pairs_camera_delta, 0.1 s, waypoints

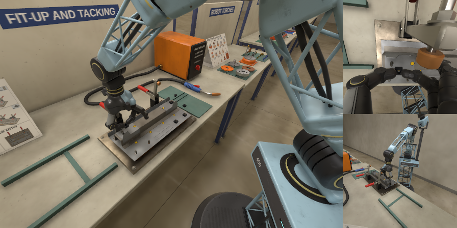R -204 47 701, 0 73 68, 64 -53 56, 11, tips 0 -21 158, 30 95 176, 0 14 160, -30 95 176. Base. Camera 1433, 5 -77 -64

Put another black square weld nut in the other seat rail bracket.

position x=-14 y=+12 z=-5 rotation rx=+0.0 ry=+0.8 rz=+0.9 grip=-11 thumb thumb_x=+0 thumb_y=+5 thumb_z=-2 index index_x=+0 index_y=+0 index_z=+0 middle middle_x=+0 middle_y=-9 middle_z=-5 ring ring_x=+0 ring_y=+0 ring_z=+0 | base forward=+0 left=+0 turn_left=+0.0
